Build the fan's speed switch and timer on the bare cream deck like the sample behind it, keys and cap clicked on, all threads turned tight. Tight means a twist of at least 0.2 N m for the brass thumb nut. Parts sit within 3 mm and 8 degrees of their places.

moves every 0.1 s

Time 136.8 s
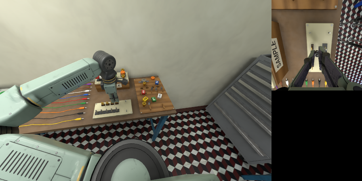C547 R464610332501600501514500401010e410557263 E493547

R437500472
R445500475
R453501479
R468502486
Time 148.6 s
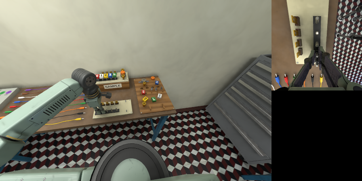C547 R446623322500600500514500401010e406570241 E493547

hold
hold
R500501500500500500514
hold
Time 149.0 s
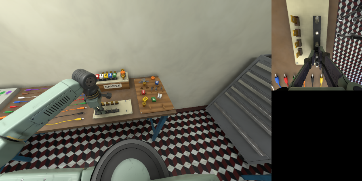C547 R446623322500600500514500401013e406570241 E493547

hold
hold
hold
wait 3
R500493500
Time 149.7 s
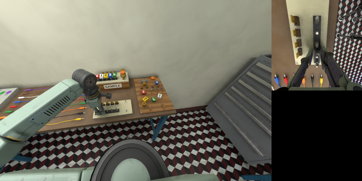C547 R446623322500600500514500401024e406570241 E493547

R501485500
R502477501
R504474502500498500500
R510479506500495500500
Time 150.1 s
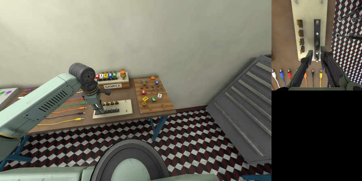C547 R447615322500600500515500401024e407566242 E493547

R518488509500492500500
R529496515500488500500
R539499520500483500500
R549500525500479500500
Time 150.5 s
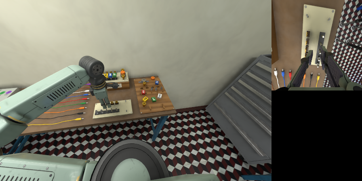C547 R458612328500600500531500405024e408560253 E493547

R556500529500475500500
R560500531500473499500
R563500532501472499500
R563500532501473500500e529494565
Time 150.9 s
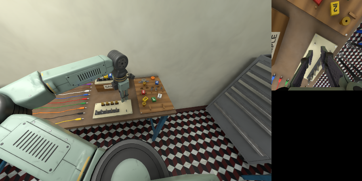C547 R482612340500600499563500423024e417550278 E493547

R564500532501472500500e534501566
R564500532501472499500e540499561
R563499533501472499500e543505558
R563500532501472499500e547507554
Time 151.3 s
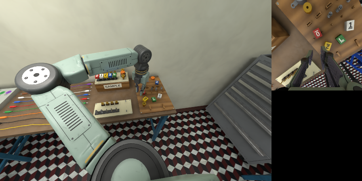C547 R509612353500600499588500453024e433550305 E493547

R563501532501472499500
R562500532501472500500
R558499530501474500500
R551500527501477500500
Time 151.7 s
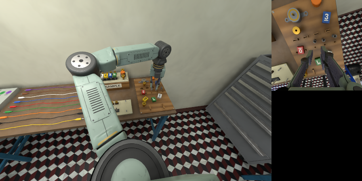C547 R534612366499600499599501490024e455549322 E493547

R542502523501481499500
R532506517501486499500
R522511512501490499500
R511513507501494500500
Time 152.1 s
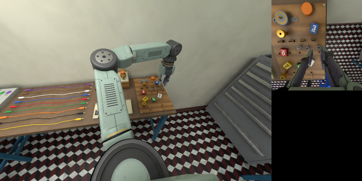C547 R548614373500600499599500511024e470551328 E493547

R504511504501497500500
R501506501
hold
hold
